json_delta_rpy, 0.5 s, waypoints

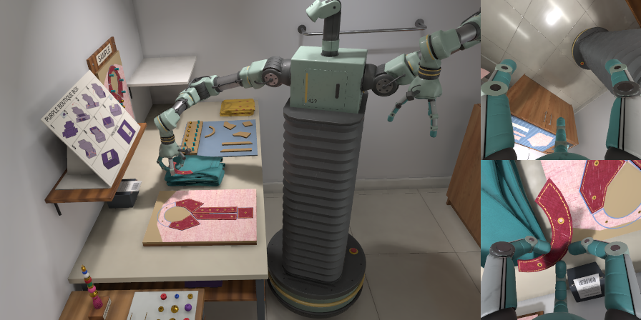R 333 -604 124, 6 1 -100, 87 -48 5, 30, tips 0 -26 133, 19 10 132, -19 11 132. L 308 329 481, 0 0 -100, 0 -100 0, 142, tips 0 82 147, 71 -41 147, -71 -41 147. Base. Camera 1513 193 1073, -78 -31 -55, -34 94 -5

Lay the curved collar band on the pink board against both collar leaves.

{"right": {"position": {"x": 140.6, "y": 10.9, "z": -42.6}, "rotation": {"roll": 0.0, "pitch": -1.3, "yaw": -34.0}, "grip": 0.11, "thumb": {"thumb_x": 0.0, "thumb_y": 3.3, "thumb_z": -1.8}, "index": {"index_x": -1.0, "index_y": -3.0, "index_z": -1.0}, "middle": {"middle_x": 1.2, "middle_y": -3.2, "middle_z": -1.1}}, "left": {"position": {"x": 0.0, "y": -0.1, "z": 0.1}, "rotation": {"roll": -0.1, "pitch": 0.0, "yaw": 0.0}}, "base": {"forward": -0.2, "left": 0.0, "turn_left": 0.0}}
